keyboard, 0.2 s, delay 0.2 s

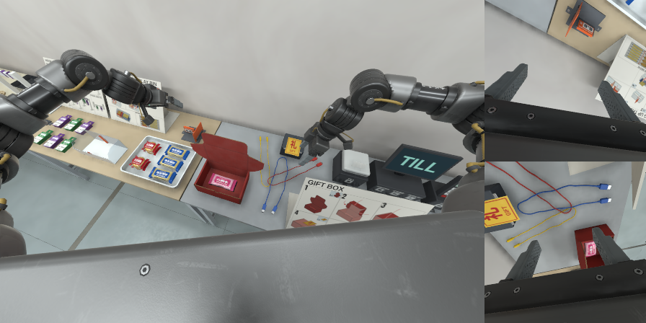R 238 527 356, -26 97 0, -26 -7 -96, 80. L -310 448 540, 15 79 59, -99 12 10, 110. Base. Camera 801, 0 86 52, 100 0 0

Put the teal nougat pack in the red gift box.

R> d47 f3 s6
